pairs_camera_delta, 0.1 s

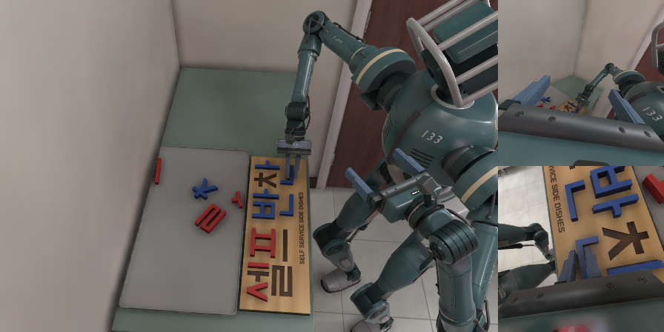R 142 28 1444, -6 97 23, -100 -7 3, 17. L 255 -2 872, -45 -64 62, 89 -33 31, 110. Base. Camera 1946, 2 -65 -76

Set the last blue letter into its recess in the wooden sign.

R: position x=+0 y=-3 z=-4 grip=+9 | L: position x=+0 y=+0 z=+0 | base forward=+0 left=+0 turn_left=+0.0
